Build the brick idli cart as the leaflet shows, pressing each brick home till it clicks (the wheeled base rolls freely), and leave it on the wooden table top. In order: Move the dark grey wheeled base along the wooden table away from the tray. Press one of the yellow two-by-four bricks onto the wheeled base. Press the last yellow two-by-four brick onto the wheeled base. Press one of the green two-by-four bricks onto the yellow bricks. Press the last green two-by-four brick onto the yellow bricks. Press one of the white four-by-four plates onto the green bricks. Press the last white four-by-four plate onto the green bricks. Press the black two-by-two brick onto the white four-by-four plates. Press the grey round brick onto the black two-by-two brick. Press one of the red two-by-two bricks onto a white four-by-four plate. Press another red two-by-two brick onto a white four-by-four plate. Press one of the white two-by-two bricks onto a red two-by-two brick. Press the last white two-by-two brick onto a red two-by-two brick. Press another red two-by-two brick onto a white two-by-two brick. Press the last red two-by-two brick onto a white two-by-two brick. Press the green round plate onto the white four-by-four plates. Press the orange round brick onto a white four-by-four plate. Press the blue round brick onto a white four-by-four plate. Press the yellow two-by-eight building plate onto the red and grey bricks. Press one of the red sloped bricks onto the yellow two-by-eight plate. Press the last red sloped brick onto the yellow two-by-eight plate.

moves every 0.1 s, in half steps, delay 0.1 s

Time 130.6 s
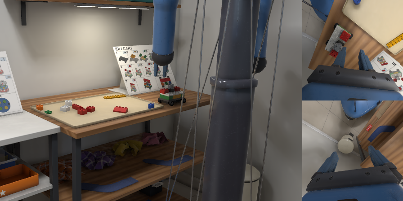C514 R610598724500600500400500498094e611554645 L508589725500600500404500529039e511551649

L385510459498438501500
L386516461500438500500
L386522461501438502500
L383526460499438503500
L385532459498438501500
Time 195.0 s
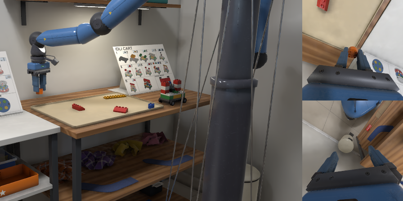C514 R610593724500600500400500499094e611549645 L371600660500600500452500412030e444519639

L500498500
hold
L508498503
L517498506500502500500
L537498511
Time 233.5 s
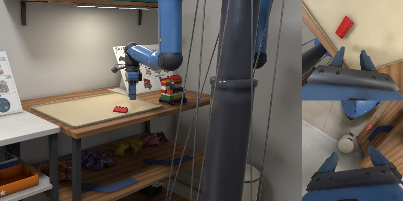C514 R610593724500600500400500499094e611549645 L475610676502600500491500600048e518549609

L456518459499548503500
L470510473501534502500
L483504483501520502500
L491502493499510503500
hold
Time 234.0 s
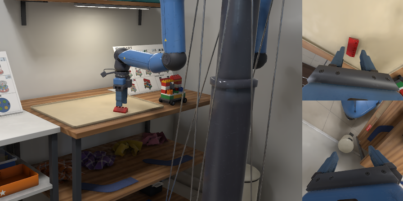C514 R610593724500600500400500499094e611549645 L465614666501600500531499595048e521549610

hold
hold
hold
hold
L499508498
L499518498
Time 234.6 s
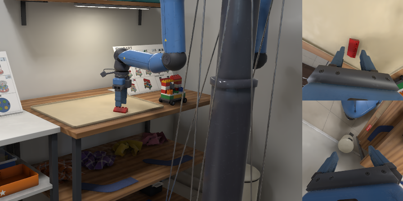C514 R610593724500600500400500498094e611549645 L465614666500600500533500595048e521549610

L500526500
L500528500
L500524500
L500518500
L500510500
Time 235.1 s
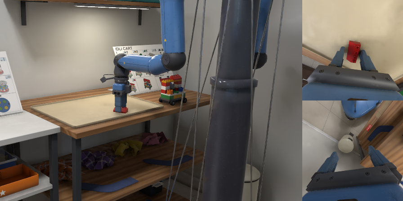C514 R610593724500600500400500499094e611549645 L464621666500600500533500595048e520549610

L500506500500500500460
L500502500500500500460
L500500500500500500460
hold
hold
hold
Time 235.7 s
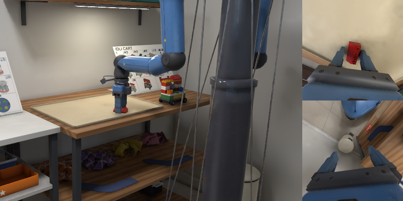C514 R610593724500600500400500499094e611549645 L464622666500600500533500595048e520549610

L500500500500500500460
L500500500500500500469
L500498500
L503492503500498500500
L510486509500494500500
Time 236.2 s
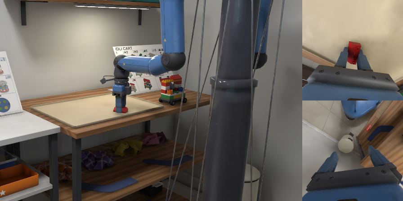C514 R610593724500600500400500499094e611549645 L465622666500600500532500595031e520549611

L524476523500486500500
L541466538500478500500
L555450554502470499500
L569436567501460497500
L581424580499452498500
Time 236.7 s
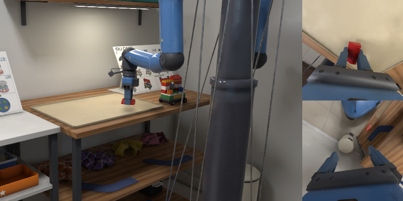C514 R610593724500600500400500499094e611549645 L475612676499600500513500599031e518549608

L588416588499448498500
L591418591501446497500
L594426592501446497500
L594440592499446498500
L593456588499448498500
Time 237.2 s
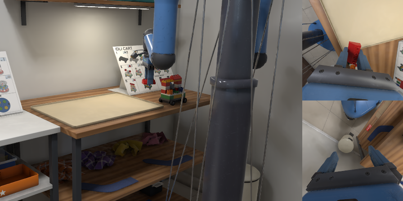C514 R610593724500600500400500498094e611549645 L499591700500600500464500593031e510550620

L583476581501452497500
L570494569501460497500
L553504552500470500500
L536508537500478500500
L521510522502486499500
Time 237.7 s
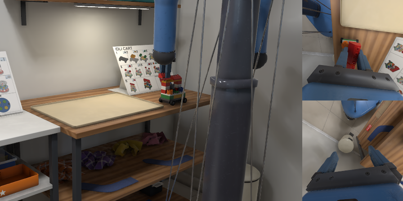C514 R610593724500600500400500498094e611549645 L518588718500600500433500574031e512548640

L510510509502494499500
L503506503500498500500
hold
hold
hold
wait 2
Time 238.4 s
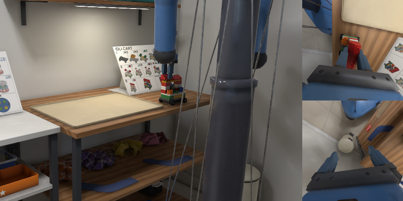C514 R610593724500600500400500499094e611549645 L520590720500600500429500570031e512547642

hold
L504502505
L508506510
L508506510
L505506507
L501506502
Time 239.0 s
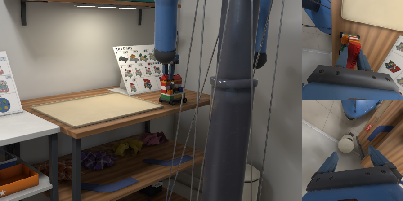C514 R610593724500600500400500499094e611549645 L522591722500600500429500571031e513547644

L499506498
L501504497
L503502497
hold
L503502497
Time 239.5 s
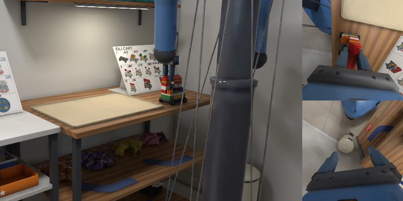C514 R610593724500600500400500498094e611549645 L522592722500600500429500570031e513547644

L501504497
L499508498
L499514498
L499518498
L499526498
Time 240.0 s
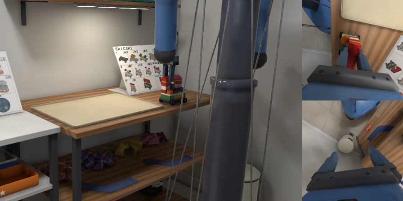C514 R610593723500600500400500498094e611549645 L522592722500600501429499570031e513547644

L499530498
L499526496
hold
hold
hold
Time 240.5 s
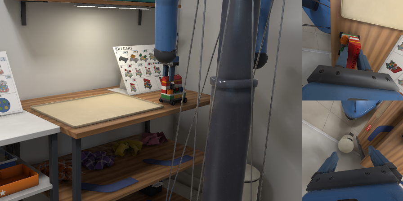C514 R610593723500600500400500499094e611549645 L522593722500600501429499570031e513547644

L496514495
L496502495497502499510
L497498499497502499509
L500498500500500500500
hold
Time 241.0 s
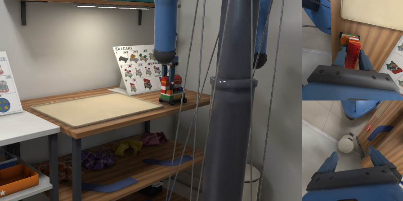C514 R610593724500600500400500498094e611549645 L522593722501600500429500571041e513547643

hold
hold
L500498500
L498490501
L500480500
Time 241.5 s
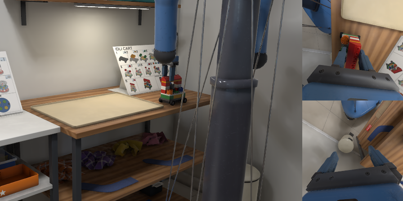C514 R610593724500600500400500499094e611549645 L522592722500600500429500571040e513547643

L500474500
L499472498
L493474488
L486478475498500501540
L476488456498500501540
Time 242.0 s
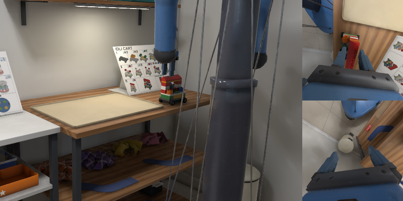C514 R610593724500600500400500499094e611549645 L521585720500600500429500571040e513547643

L470500439500500500540
L469510415500500500540
L474514401500500500540
L480518400500500500540
L489518406500500500529
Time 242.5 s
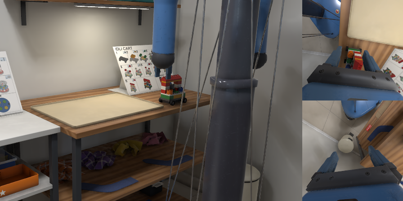C514 R610593724500600500400500498094e611549645 L513587699500600500429500571072e510550625

L495516422
L502512444
L503508464
L503504480
hold
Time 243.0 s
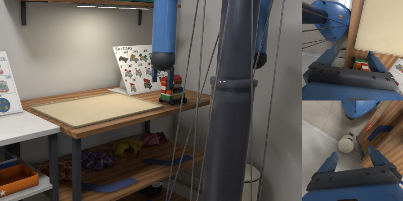C514 R610593724500600500400500499094e611549645 L513590683500600500429500571094e509549605

hold
hold
hold
hold
hold
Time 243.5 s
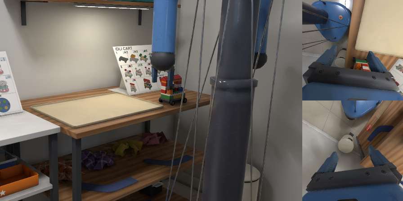C514 R610593724500600500400500498094e611549645 L513590682500600500429500571094e509549604

hold
hold
hold
hold
hold
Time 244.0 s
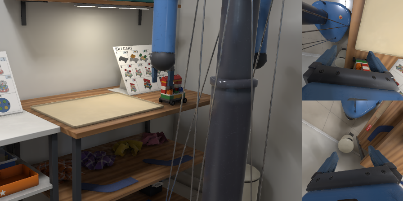C514 R610593724500600500400500498094e611549645 L513590682500600500429500571094e509549604

done
